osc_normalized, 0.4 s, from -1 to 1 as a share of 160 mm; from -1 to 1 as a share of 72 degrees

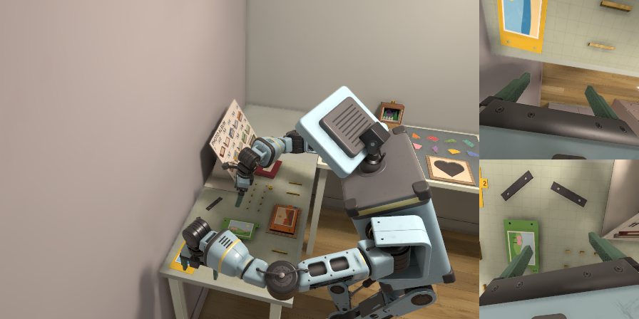R 582 -180 97, 24 4 -97, 16 -99 0, 110. L 660 224 92, 1 -1 -100, -98 20 -1, 108. Base. Camera 418 1006 1222, 10 -78 -61, -99 -13 0

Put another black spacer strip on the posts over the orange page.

[0.331, -0.078, 0.003, 0.005, -0.051, -0.226, -1.00, 0.000, 0.000, 0.000, 0.000, 0.000, 0.000, -0.96, 0.000, 0.000, 0.000]
